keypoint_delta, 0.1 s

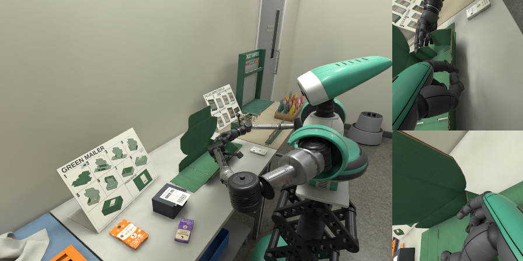R 144 663 1235, -56 6 -82, -73 44 53, 39, tips 15 10 124, 15 84 126, 7 44 74, -10 40 66, -21 39 60. L 136 681 957, 3 100 9, -31 9 -95, 0, tips 33 -78 94, 29 -110 121, 5 -40 64, -10 -38 59, -22 -37 54. Base. Camera 758, 0 43 90, 100 1 0

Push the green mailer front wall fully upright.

R498513503506493497496504503t500500500i494515497m500500500r500500500l500500500 L490527511502500499502500499t500499500i500500500m500500500r500500500l500500500 B500500500
